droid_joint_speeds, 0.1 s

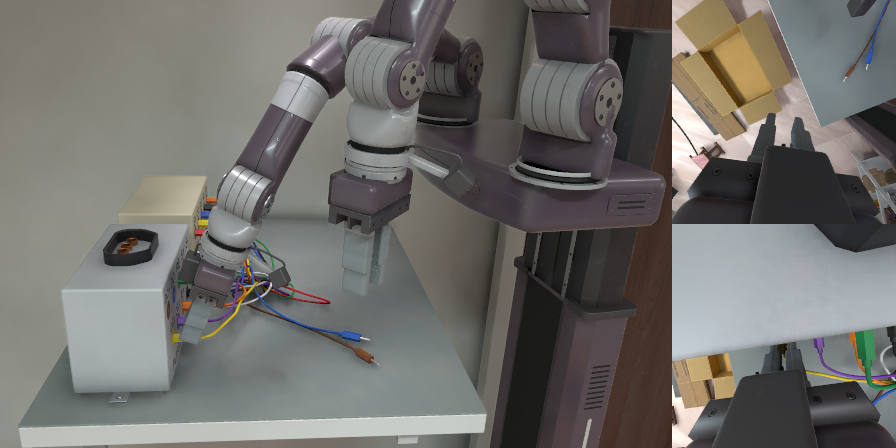R joints -35 68 18 54 -31 29 70, 552 95 67, 36 -6 -93, -16 -99 0, 10. L joints 23 18 18 116 6 28 -74, 366 309 237, 4 -4 -100, -72 -69 0, 25. Torso joints 857. Base. Camera 562 895 524, -25 -91 -34, -97 25 4

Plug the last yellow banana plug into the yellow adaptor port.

[0.02, 0.09, -0.09, -0.09, 0.17, 0.10, -0.19, 1.00, -0.01, 0.02, 0.00, -0.02, -0.01, 0.01, 0.01, 0.74, 0.000, 0.000, 0.000, 0.00]
